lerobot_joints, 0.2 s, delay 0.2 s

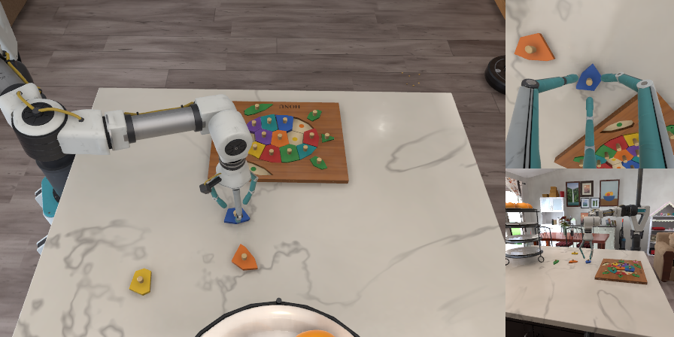R joints 73 70 -78 71 86 -84 -82, 534 -656 44, 0 0 -100, 13 99 0, 50, tips 0 -32 200, 27 15 200, -27 16 199. Torso joints 448. Base. Camera 390 -1236 1013, 19 57 -80, 95 -32 0
{"j1.pos": 72.7, "j2.pos": 70.1, "j3.pos": -77.8, "j4.pos": 70.8, "j5.pos": 85.6, "j6.pos": -83.7, "j7.pos": -82.2, "grip.pos": 29, "thumb_x.pos": 0.0, "thumb_y.pos": -31.6, "thumb_z.pos": 199.7, "index_x.pos": 27.1, "index_y.pos": 15.4, "index_z.pos": 199.7, "middle_x.pos": -27.3, "middle_y.pos": 15.6, "middle_z.pos": 199.2, "t1.pos": 447.8, "forward.pos": 0.0, "left.pos": 0.0, "turn_left.pos": 0.0}

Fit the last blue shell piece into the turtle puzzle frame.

{"j1.pos": 71.0, "j2.pos": 69.4, "j3.pos": -78.0, "j4.pos": 69.7, "j5.pos": 85.6, "j6.pos": -81.7, "j7.pos": -82.7, "grip.pos": 9, "thumb_x.pos": 0.0, "thumb_y.pos": -13.7, "thumb_z.pos": 199.7, "index_x.pos": 12.6, "index_y.pos": 7.2, "index_z.pos": 199.8, "middle_x.pos": -11.7, "middle_y.pos": 6.4, "middle_z.pos": 199.2, "t1.pos": 447.8, "forward.pos": 0.0, "left.pos": -0.2, "turn_left.pos": 0.0}
